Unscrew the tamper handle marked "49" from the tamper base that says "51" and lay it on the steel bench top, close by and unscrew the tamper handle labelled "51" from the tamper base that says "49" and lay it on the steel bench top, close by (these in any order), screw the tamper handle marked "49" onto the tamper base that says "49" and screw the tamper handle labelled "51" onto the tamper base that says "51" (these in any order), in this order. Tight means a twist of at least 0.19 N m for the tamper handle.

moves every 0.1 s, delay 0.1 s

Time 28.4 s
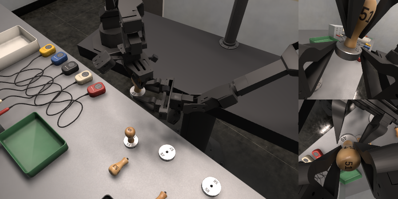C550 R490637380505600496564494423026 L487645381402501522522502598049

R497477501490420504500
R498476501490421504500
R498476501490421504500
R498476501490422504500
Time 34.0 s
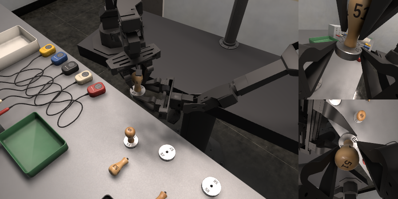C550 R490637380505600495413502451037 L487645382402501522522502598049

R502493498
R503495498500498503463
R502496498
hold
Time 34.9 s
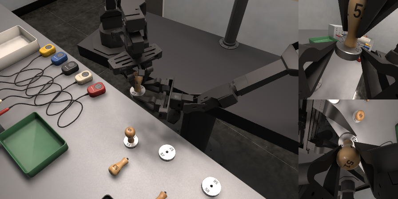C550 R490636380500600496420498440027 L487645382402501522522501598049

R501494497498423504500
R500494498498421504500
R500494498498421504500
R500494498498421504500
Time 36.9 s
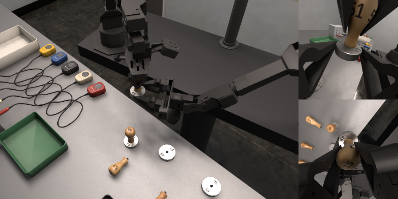C550 R490636380500600496478504597027 L487645382402501522522503598049

R500492498497421504500
R501492498497421504500
R501492498497425504500
R501492498497445502500
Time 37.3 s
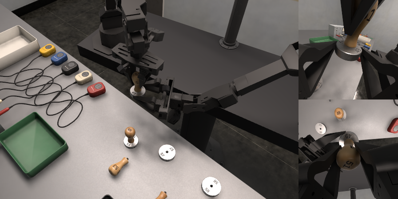C550 R490636380500600496406502535027 L487645382402501522522502598049

R501492497497469501500
hold
hold
R500492497497499499511
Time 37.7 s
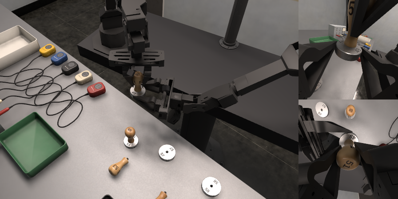C550 R490636380500600496400500499027 L487645382402501522522502598049

hold
hold
R500492498
R500489499497513498500
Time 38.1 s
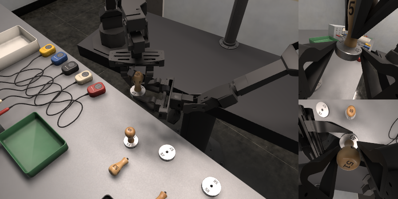C550 R490636379501600495400500498038 L487645382402501522522502598049

R500483501496537496500
R500479503496560494500
R500479503496573493500
R500479503496578493500
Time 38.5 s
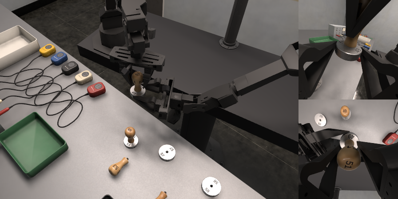C550 R490636379501600495413503548038 L487645382402501522522502598049

R500480503496579493500
R500481503496579493500
R500481503496579493500
R501481502496579493500
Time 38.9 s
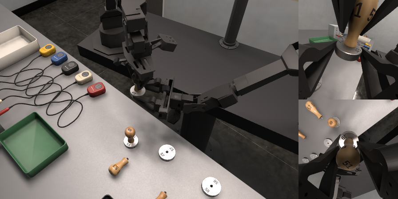C550 R490637380501600495483505598038 L487645382402501522522502598049

R501480502496579493500
R501480502496579493500
R500480502496579493500
R500480502496579493500
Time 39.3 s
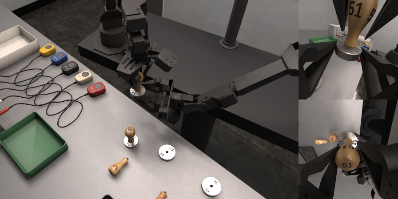C550 R490637380501600495557504582038 L487645382402501522522502598049

R500480502497578493500
R500480502496578493500
R500480502496578493500
R500480502496578493500
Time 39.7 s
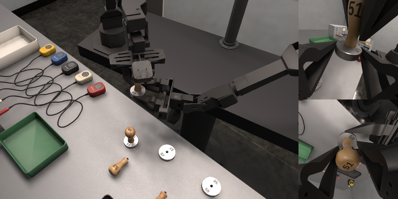C550 R490637380501600495600499496038 L487645382402501522522502598049

R500480502496578493500
R500480502496578492500
R500479501496578492500
R500479501496579492500
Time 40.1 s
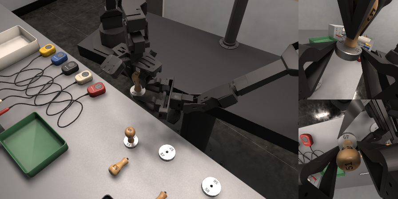C550 R490637380501600495569496428038 L487645382402501522522502598049

R500479501497579493500
R499479501497579493500
R499480502497578493500
R499480501496578493500
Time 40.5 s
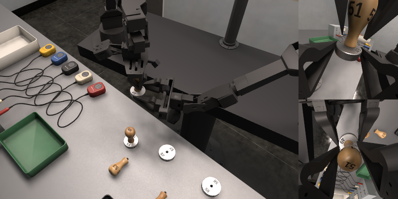C550 R490637380501600495477495403038 L487645382402501522522502598049

R499480501496578493500
R499480500496566494500
R499480501496542496500
R499480501495520497500
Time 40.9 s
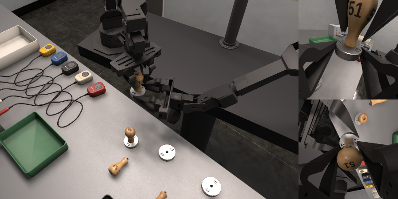C550 R490637380501600495416498445038 L487645382402501522522502598049

hold
hold
R499480501495501499463
hold
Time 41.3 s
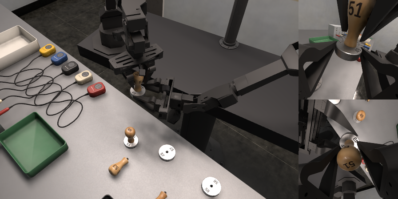C550 R490637380501600495414498450036 L487645382402501522522502598049

hold
hold
R500479501495487499500
R500479501494463500500
R500478501493440501500
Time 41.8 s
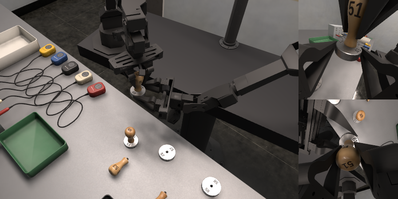C550 R490637380501600495417498445026 L487645382402501522522502598049

R500478501492426502500
R500478501491422502500
R499478501490420502500
R499477501490420503500
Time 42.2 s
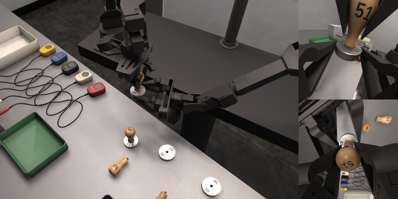C550 R490637380503600494481495402026 L487645382402501522522502598049

R499477501490420504500
R498477501490421505500
R498477501491421505500
R498477501491421505500
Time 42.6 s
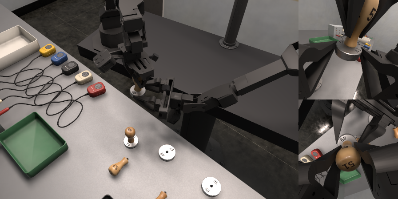C550 R491637380505600494565492424026 L487645382402501522522503597049

R498477501491421505500
R499477501490421505500
R498477501490421505500
R498477501490421505500
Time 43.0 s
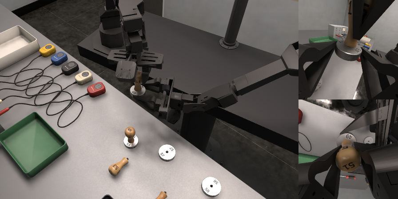C550 R490637380505600494600496503025 L487645382402501522522502597049

R498477501490421505500
R498477501490421505500
R498477500490421505500
R498477500490422506500
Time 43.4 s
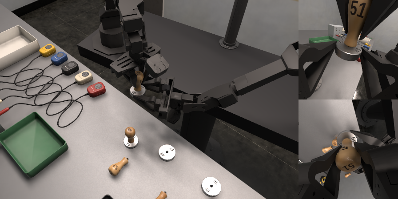C550 R491637380505600494560502580025 L487645382402501522522502597049

R498476500490422506500
R498476500490421506500
R498476500490421505500
R498476500490421505500
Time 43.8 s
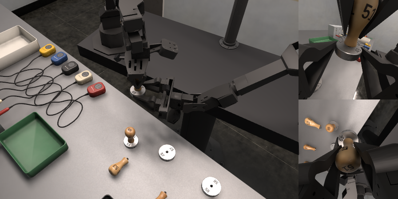C550 R491637380505600494476507597025 L487645382402501522522502597049

R498476500490421505500
R498476500490421505500
R499476500490421505500
R499477500491435504500
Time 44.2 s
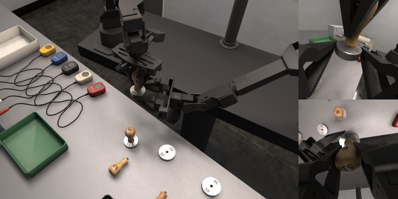C550 R490637380505600494410507542025 L487645382402501522522502598049

R499477500492458502500
hold
hold
R499477500494498499512
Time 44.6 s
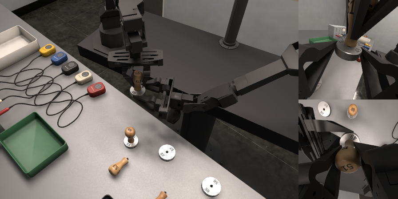C550 R490637380505600494400504497025 L487645382402501522522502598049

hold
L499478501501500504500
hold
R500477500494504498500
R500477501496524496500
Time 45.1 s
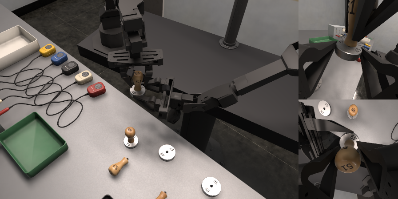C550 R490637380504600494400504496037 L487645382402501522522502598049

R500477502497549494500
R499477502499568493500
R498477502499576493500
R498478503500579492500
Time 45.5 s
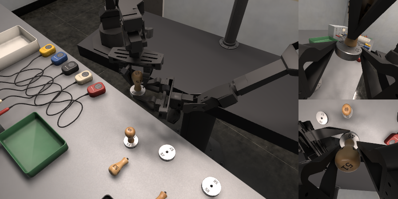C550 R490637380505600494412507546037 L487645382402501522522502598049

R498478503500580492500
R498478503499580492500
R498478503500580493500
R498479502500579493500
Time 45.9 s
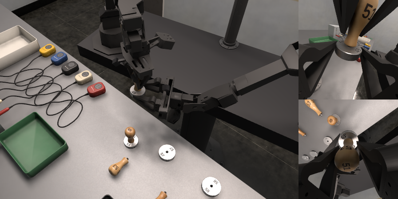C550 R490636380505600494470507595037 L487645382402501522522502598049

R498480502500579493500
R499481501500579492500
R499481501500580492500
R498481501500580492500
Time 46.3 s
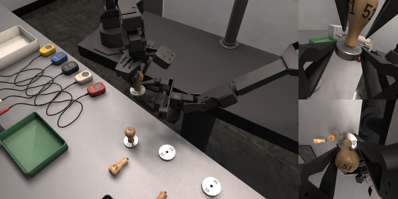C550 R490636380505600494555502583037 L487645382402501522522502598049

R498481501500580493500
R498480500500580493500
R499480501500580493500
R499480500500579493500
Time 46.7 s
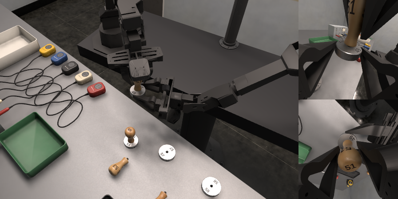C550 R490636380505600494600495497037 L487645382402501522522502598049

R499481500499579493500
R499481500499579492500
R499481500499579492500
R500481500499579492500
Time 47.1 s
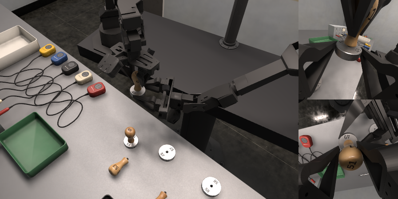C550 R490636380505600494560492421037 L487645382402501522522502598049

R499480501500579492500
R500480501500579492500
R500480501500579492500
R500480501500579492500
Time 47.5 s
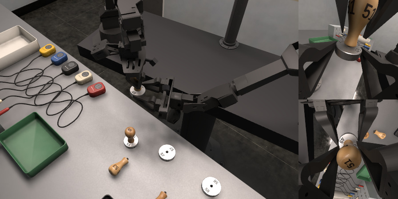C550 R490636380505600494487495401037 L487645382402501522522502598049

R500480501499575493500
R500480501498555494500
hold
hold
